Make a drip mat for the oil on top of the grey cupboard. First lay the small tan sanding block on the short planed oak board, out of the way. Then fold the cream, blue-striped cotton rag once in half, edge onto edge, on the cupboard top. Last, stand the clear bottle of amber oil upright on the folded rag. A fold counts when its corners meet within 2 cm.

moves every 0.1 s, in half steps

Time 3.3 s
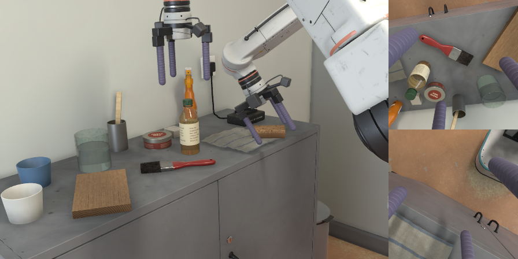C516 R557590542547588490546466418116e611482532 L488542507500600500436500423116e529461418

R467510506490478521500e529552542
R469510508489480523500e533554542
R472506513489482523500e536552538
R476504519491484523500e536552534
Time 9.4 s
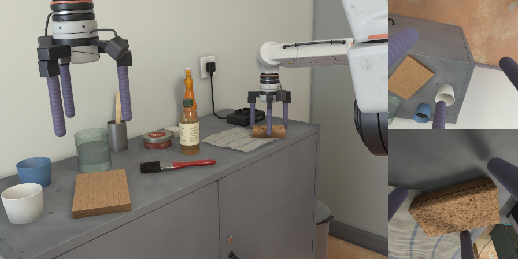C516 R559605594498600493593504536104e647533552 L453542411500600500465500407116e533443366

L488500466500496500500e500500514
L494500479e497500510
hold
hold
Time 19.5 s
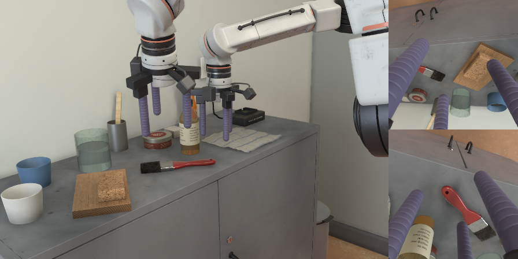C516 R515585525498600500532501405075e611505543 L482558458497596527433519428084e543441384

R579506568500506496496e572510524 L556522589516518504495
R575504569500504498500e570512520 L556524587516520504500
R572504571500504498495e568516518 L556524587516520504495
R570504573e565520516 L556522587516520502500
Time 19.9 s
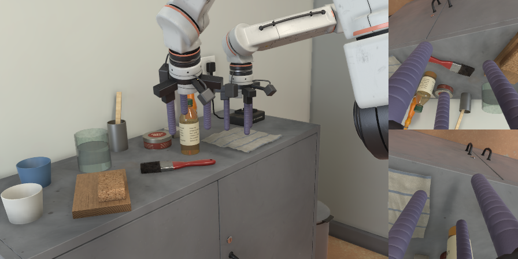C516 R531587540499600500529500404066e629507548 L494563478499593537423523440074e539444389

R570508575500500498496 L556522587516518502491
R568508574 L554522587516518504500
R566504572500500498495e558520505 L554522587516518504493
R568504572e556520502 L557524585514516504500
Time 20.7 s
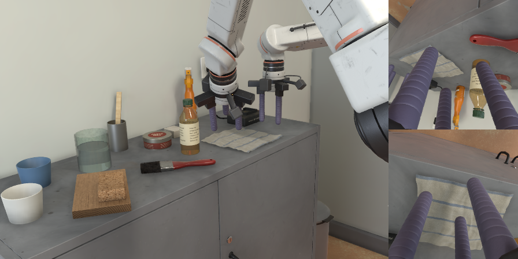C516 R559590572499600499529499404054e655515550 L518575516506585552411528465058e531455410

Re496504502 L505500509504502500500e473514503
Le472510495
Le474510497
Le476510497
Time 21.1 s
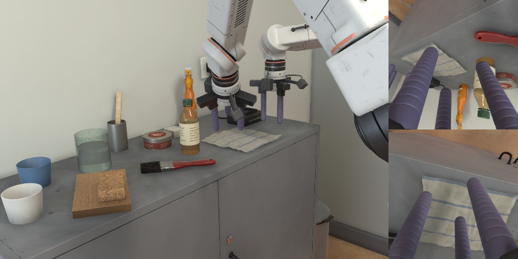C516 R560590573500600500529500404054e655515550 L518575518507584554410529466058e526457409

Le478512497
Le478512497
Le478512497
Le478512497
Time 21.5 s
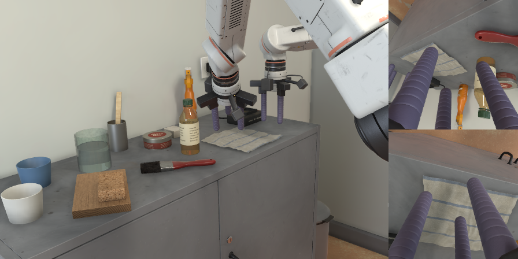C516 R560590573500600499529500404054e655515550 L519575518507584554410529466058e522458408

Le478512497
Le476514497
Le476514497
Le476514497
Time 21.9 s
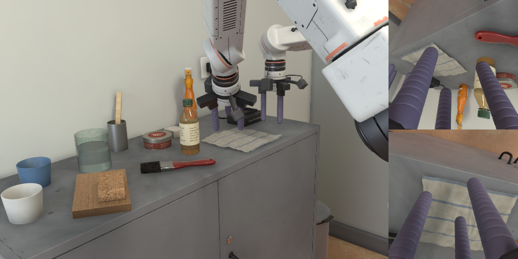C516 R560590573500600500529500404054e655515550 L519575518507584554410529466058e517460406

Le476516497
Le474518497
Le472518495
Le472518495
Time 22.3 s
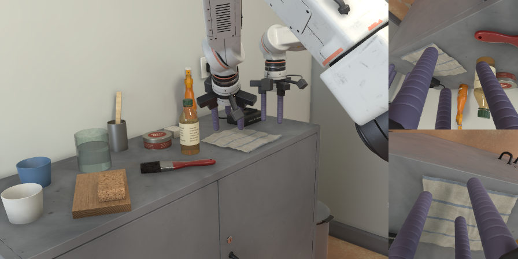C516 R560590573500600500529500404054e655515550 L519575518506584554410529466058e513463404

Le470522495
Le468524494
Le466524494
Le466526494
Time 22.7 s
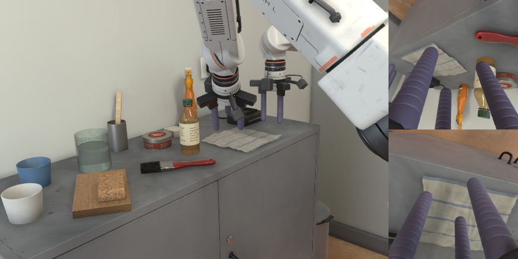C516 R560590573500600500529500404054e655515550 L519575518506584554410529466058e507466402

R502498498 L504498500e468530498
R509498507 L521510531502502500500e486532531
R516500516 L541522565506506501500e512534570
R515502514 L555530583506508503500e526536588
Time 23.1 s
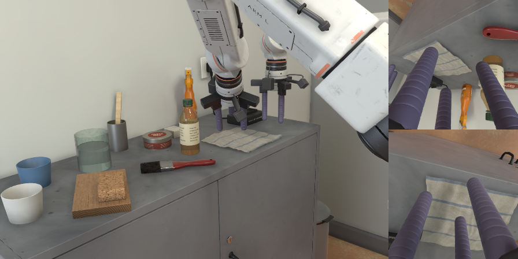C516 R561590575500600500529500404054e657516550 L523578525508583555410529468058e505472408

L557530585504506502500e530540586
L553530583504504500500e534544585
L551528580e537550581
L548526574e532554572
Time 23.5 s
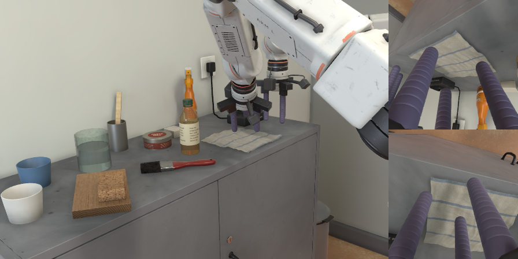C516 R562591576500600500529500404054e657516550 L534585545509582556408529472058e512481426

R500496496 L543526565e525556561
L532518550e521546547
L520512533e516534532
L510504515
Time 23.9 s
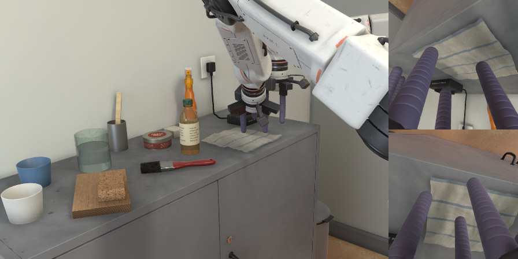C516 R562591576500600500529500404054e657516550 L541590557509582556408529472058e517489436

hold
hold
hold
hold
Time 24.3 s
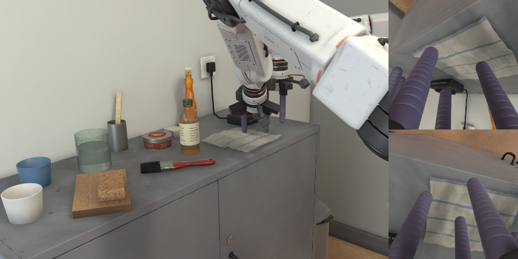C516 R562591576500600500529500404054e657516550 L542590557509582556408529472058e518490436

hold
R498498496
R497498494
R496498496
hold
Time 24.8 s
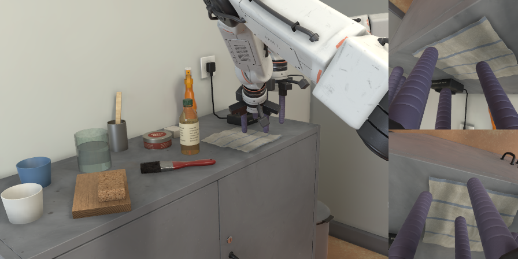C516 R562591575500600500529500404054e656516550 L542590557509582556408529472058e518490436

hold
hold
R494508503 L493506505
R484520512 L484516514
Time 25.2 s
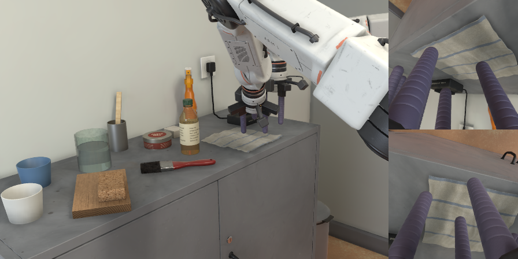C516 R561592576500600500529500404054e656516550 L541591558508582557408529472058e517491437

R475534521 L477528522500498500500
R471540525502498500500 L473532525
R475536521502498500500 L480530520502498500500
R484530512 L486524513
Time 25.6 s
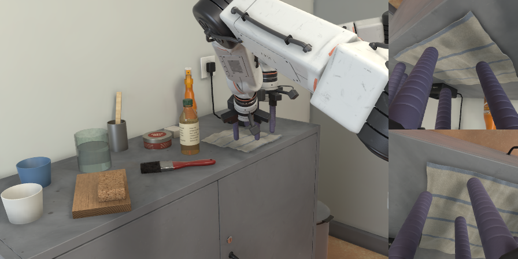C516 R555601582500600500530500404054e648518551 L536598564508582557409529471058e516499440

R491526505 L491522505
R496526504 L496524502
R498524502 L498524500
R498522498500498500500e488518503 L500520498
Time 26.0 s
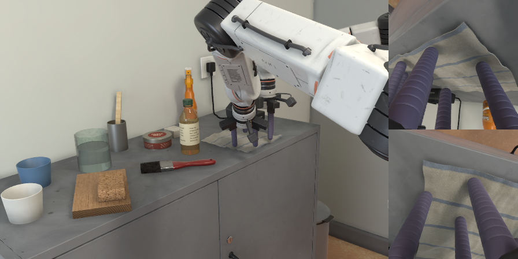C516 R554607583500600500530500405054e645520552 L535604565508582557409529471058e516504442

R500512496 L500510498
hold
R502502496500500500497
hold
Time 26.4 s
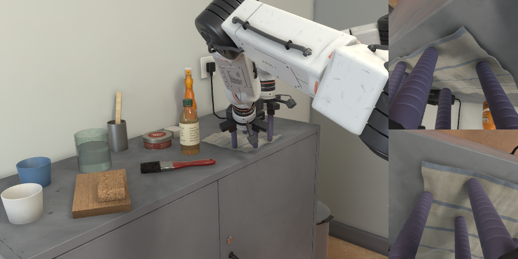C516 R554608583500600500530500405051e645521552 L535605565508582557409529471058e517505443

hold
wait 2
R500504498 L498502498
R500508498 L498504498
hold
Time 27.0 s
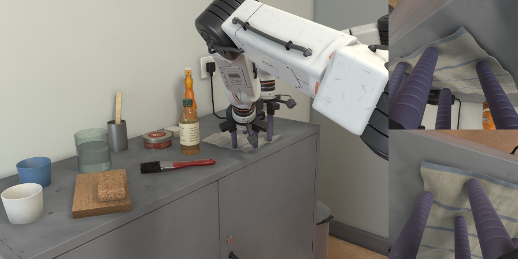C516 R554608583500600500530500405051e645521552 L535605565508582557409529471058e516505443

L500506498
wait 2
R500506496500500500490 L500506496500500500490
R499506494500500500490 L501506494500500500490
R497506492500500500490 L499508494498500502490
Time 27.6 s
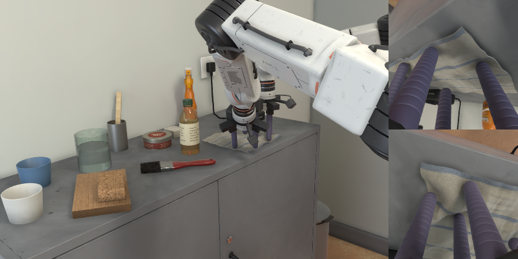C516 R553608583500600500530500405041e644521552 L535605565508581558409529471056e517505443

R497504492500500500490 L499508492498500502490
R497504492500500500490 L501506492500500500490
R497506492500500500490 L501508492500500500490e492514499
R497506494500500500490 L499506492500500500490e492514501
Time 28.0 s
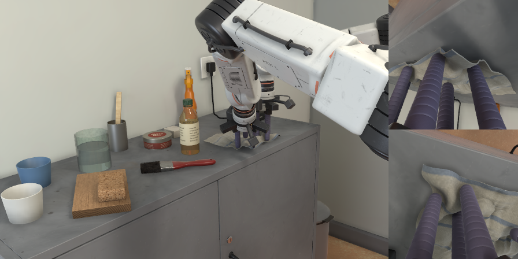C516 R553608582500600500530500405030e644521552 L535605564508582557409529471036e516505442

R497504494500500500490 L499508492500500502490
R499506494500500500490 L499506492500500502490
R499506494500500500490 L501508492498500500490
R499506494500500498494 L497506494498500500491
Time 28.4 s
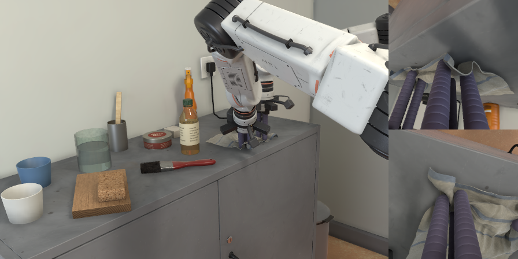C516 R552608580499600500530500405010e643521552 L535606563508581557409529471015e516505442

R499506494500500498495 L496506496498500502492
R498506496500500500495
R500506496500500500495 L500504496500500500495
L500504496500500500495
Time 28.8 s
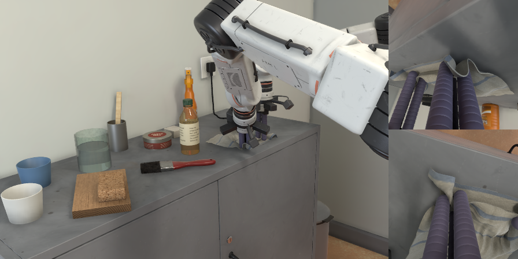C516 R551608580500600500530500405009e643521552 L535606563508582557409529470009e516505442

L500504496500500502495
hold
hold
hold
hold
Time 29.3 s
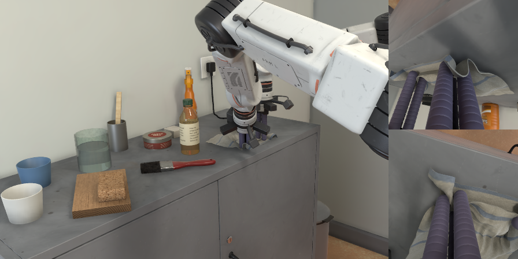C516 R551608580500600500530500405009e643521552 L535606563507581558409529471009e516504442

R502490496 L500488496
R505472495 L503470494
R505456495e506492499 L505450495
R507446491 L507442491
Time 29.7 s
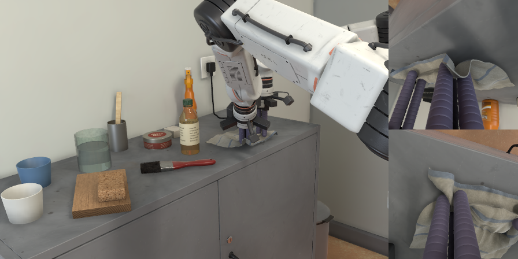C516 R551603580500600500530500405009e644519552 L535601563507582557409529470009e517500441

R507444491 L505440491
R503446494 L505444493
R503456494 L502454496
R502468496 L502466496
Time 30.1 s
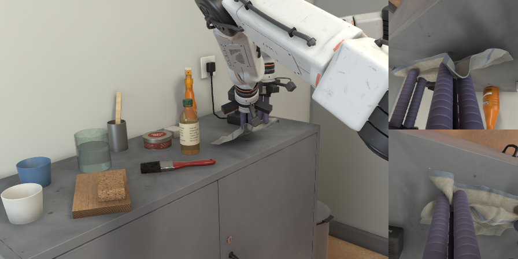C516 R553592579500600500530500405009e646515551 L536590562507582557409528470009e517493438

R500482496 L502482496
hold
hold
hold
hold
